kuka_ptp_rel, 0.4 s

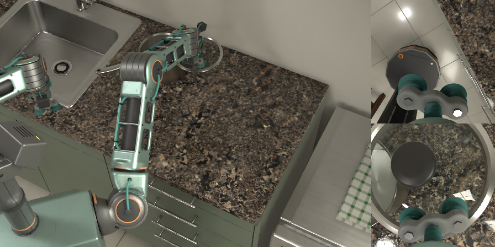R joints 130 17 -35 73 -20 -34 13, 627 -588 144, 29 -18 -94, -52 -86 0, 0. L joints 140 -12 62 77 61 -56 2, 478 -87 260, 0 0 -100, 0 -100 0, 40. Torso joints 695. Camera -663 -250 1615, 57 -13 -81, -27 -96 -4

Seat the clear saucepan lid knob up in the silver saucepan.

R: PTP_REL {A1 -4.60, A2 -3.29, A3 5.55, A4 -6.89, A5 -0.36, A6 -2.37, A7 0.57}
